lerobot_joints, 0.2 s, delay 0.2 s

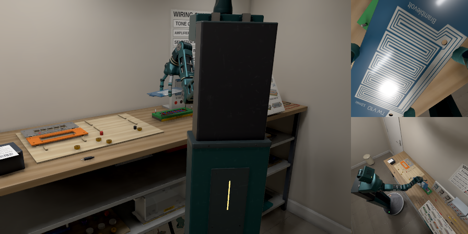R joints -6 56 89 26 -110 157, 610 101 177, 1 1 -100, -70 -71 -1, 126, tips 0 -78 152, 59 34 153, -58 34 153. Torso joints 598. Base. Camera -920 247 503, 95 -10 -29, -10 -99 2
{"j1.pos": -5.9, "j2.pos": 56.1, "j3.pos": 89.3, "j4.pos": 26.0, "j5.pos": -109.8, "j6.pos": 157.5, "grip.pos": 85, "thumb_x.pos": 0.0, "thumb_y.pos": -77.7, "thumb_z.pos": 152.1, "index_x.pos": 59.2, "index_y.pos": 34.2, "index_z.pos": 152.7, "middle_x.pos": -58.4, "middle_y.pos": 33.7, "middle_z.pos": 152.6, "t1.pos": 598.2, "forward.pos": 0.0, "left.pos": 0.0, "turn_left.pos": 0.0}

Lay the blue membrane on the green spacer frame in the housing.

{"j1.pos": -7.7, "j2.pos": 53.2, "j3.pos": 91.7, "j4.pos": 15.7, "j5.pos": -106.4, "j6.pos": 165.8, "grip.pos": 75, "thumb_x.pos": 0.5, "thumb_y.pos": -63.4, "thumb_z.pos": 154.6, "index_x.pos": 55.1, "index_y.pos": 25.1, "index_z.pos": 153.1, "middle_x.pos": -54.5, "middle_y.pos": 24.8, "middle_z.pos": 153.5, "t1.pos": 598.2, "forward.pos": 0.0, "left.pos": 0.0, "turn_left.pos": 0.0}
